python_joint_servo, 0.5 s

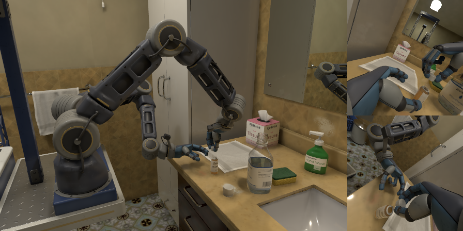R joints 1 42 -5 99 53 54 -129, 690 -63 112, 0 0 -100, 4 100 0, 14, tips 13 26 104, 19 52 105, 5 52 105, -8 35 47. L joints 37 84 44 134 -26 -80 28, 662 -19 64, 52 -83 -21, -85 -53 1, 56, tips 13 -5 105, 20 -73 105, 5 -74 105, -9 -34 56. Torso joints 545. Camera 208 -820 519, 37 88 -29, 92 -39 -3
right.servo_j([0.011, 0.737, -0.081, 1.729, 0.918, 0.948, -2.259])
right.gripper.move(0.014)
right.move_thumb(0.013, 0.026, 0.104)
right.move_index(0.019, 0.052, 0.105)
right.move_middle(0.005, 0.052, 0.105)
right.move_ring(-0.008, 0.035, 0.047)
left.servo_j([0.638, 1.467, 0.770, 2.337, -0.459, -1.400, 0.487])
left.gripper.move(0.056)
left.move_thumb(0.013, -0.005, 0.105)
left.move_index(0.020, -0.073, 0.105)
left.move_middle(0.005, -0.074, 0.105)
left.move_ring(-0.009, -0.034, 0.056)
torso.move(0.545)

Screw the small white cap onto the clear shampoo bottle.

right.servo_j([0.018, 0.752, -0.083, 1.701, 0.889, 0.981, -2.271])
right.gripper.move(0.000)
right.move_thumb(0.014, 0.042, 0.098)
right.move_index(0.018, 0.043, 0.102)
right.move_middle(0.004, 0.044, 0.101)
right.move_ring(-0.008, 0.036, 0.047)
left.servo_j([0.637, 1.465, 0.771, 2.338, -0.456, -1.400, 0.486])
